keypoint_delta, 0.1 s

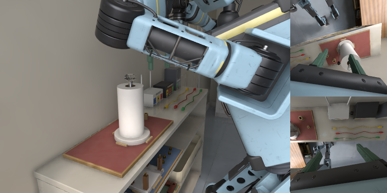R 178 81 1185, 0 100 0, 27 0 96, 110. L 50 130 788, 0 100 0, -84 0 -55, 66. Base. Camera 446, 0 30 95, 100 1 0

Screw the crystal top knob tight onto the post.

done
